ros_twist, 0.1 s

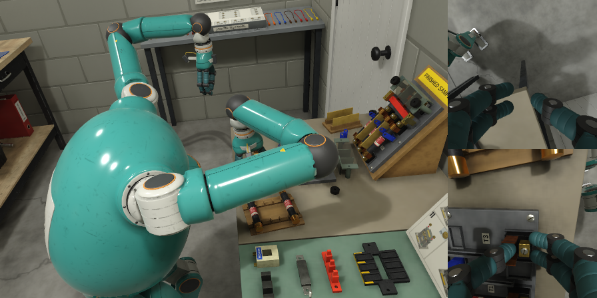R 360 36 42, 12 -2 -99, -97 22 -12, 15, tips 0 -16 145, 12 15 146, -12 16 147. L 333 397 169, -1 0 -100, 61 79 -1, 19, tips 0 18 145, 12 -18 147, -12 -17 147. Base. Camera 82 -790 772, 18 79 -59, 95 -30 -11

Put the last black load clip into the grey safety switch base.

right_twist: {linear: {x: 0.002, y: -0.015, z: 0.106}, angular: {x: 0.00, y: 0.00, z: 0.00}}
right_gripper: {position: 0.016}
right_thumb: {thumb_x: 0.000, thumb_y: -0.011, thumb_z: -0.001}
right_index: {index_x: 0.000, index_y: 0.000, index_z: 0.000}
right_middle: {middle_x: 0.000, middle_y: 0.000, middle_z: 0.000}
left_twist: {linear: {x: 0.104, y: 0.058, z: -0.009}, angular: {x: 0.00, y: 0.00, z: 0.00}}
left_gripper: {position: 0.019}
left_thumb: {thumb_x: 0.000, thumb_y: 0.000, thumb_z: 0.000}
left_index: {index_x: 0.000, index_y: 0.000, index_z: 0.000}
left_middle: {middle_x: 0.000, middle_y: 0.000, middle_z: 0.000}
cmd_vel: {linear: {x: 0.000, y: 0.000}, angular: {z: 0.00}}
